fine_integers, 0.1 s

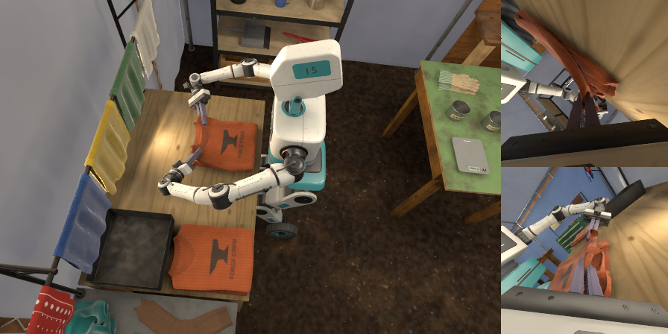R 479 -97 867, -29 95 -14, 65 9 -75, 4. L 479 71 868, -40 -89 -24, 64 -9 -76, 4. Base. Camera 237 864 2304, -1 -46 -89, -99 -8 6
47897,-9664,86717,-15040,-8324,-3043,449,47895,7078,86769,12221,20130,-18386,440,0,0,0

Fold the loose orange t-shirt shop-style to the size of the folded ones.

48101,-9665,86510,-15025,-8189,-2876,658,48096,7016,86555,12136,20168,-18637,657,16,-1,0
